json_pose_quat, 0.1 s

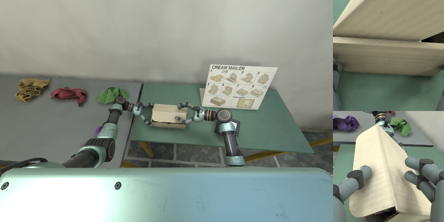R 457 -73 157, 31 89 -33, 94 -25 22, 47, tips 0 -33 146, 12 31 146, -12 31 146. L 514 91 34, -7 -88 -47, -100 8 0, 126, tips 0 85 140, 12 -76 145, -12 -74 146. Base. Head 0 58. Camera 121 1 713, 53 0 -85, 0 -100 0
{"right": {"position": [0.457, -0.073, 0.157], "rotation": [0.276, -0.606, -0.547, -0.507], "gripper": 0.047, "thumb": [0.000, -0.033, 0.146], "index": [0.012, 0.031, 0.146], "middle": [-0.012, 0.031, 0.146]}, "left": {"position": [0.514, 0.091, 0.034], "rotation": [0.380, 0.583, -0.627, 0.351], "gripper": 0.126, "thumb": [0.000, 0.085, 0.140], "index": [0.012, -0.076, 0.145], "middle": [-0.012, -0.074, 0.146]}, "base": [0.000, 0.000, 0.000], "head": [-0.002, 1.014]}

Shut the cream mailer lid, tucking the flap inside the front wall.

{"right": {"position": [0.458, -0.074, 0.144], "rotation": [0.232, -0.560, -0.595, -0.529], "thumb": [0.000, -0.033, 0.145], "middle": [-0.012, 0.030, 0.146]}, "left": {"position": [0.515, 0.091, 0.034], "rotation": [0.380, 0.583, -0.628, 0.349], "thumb": [0.000, 0.059, 0.150], "index": [0.012, -0.059, 0.151], "middle": [-0.012, -0.047, 0.153]}}
